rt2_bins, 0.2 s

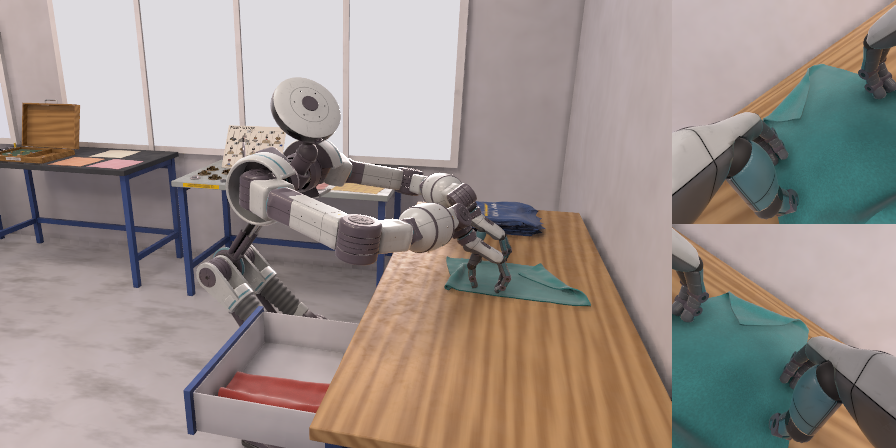R 806 25 824, 0 0 -100, 99 11 0, 52, tips 21 21 153, 30 94 154, 6 95 154. L 780 253 825, 1 0 -100, -99 -11 -1, 52, tips 21 -22 153, 30 -94 154, 6 -94 154. Base. Camera 1033 -1717 1587, -38 87 -31, 92 40 0

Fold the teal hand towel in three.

0 128 128 125 128 128 128 141 128 128 128 128 128 128 128 128 128 128 128 125 128 128 128 144 128 128 128 128 128 128 128 128 128 128 128 128
